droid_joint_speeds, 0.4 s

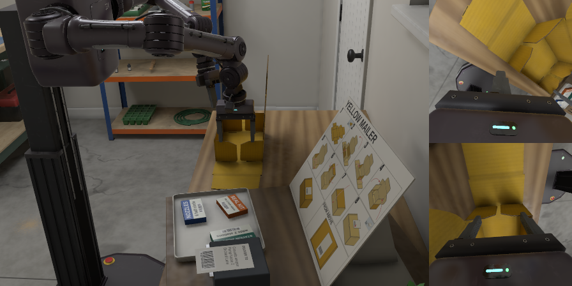R joints 92 9 -112 77 -66 7 68, 509 -9 88, 0 5 -100, -100 -1 0, 88. L joints 87 78 -111 120 -50 -6 -20, 405 260 92, 20 -28 -94, 52 -78 34, 0. Torso joints 830. Base. Camera 640 -1331 728, -14 89 -44, 99 12 -5

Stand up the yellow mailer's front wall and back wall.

[0.00, 0.00, 0.00, 0.00, 0.00, 0.00, 0.00, 0.20, 0.20, -0.32, -0.14, -0.80, -0.34, 0.30, -1.08, 1.00, 0.002, 0.000, 0.000, 0.000]
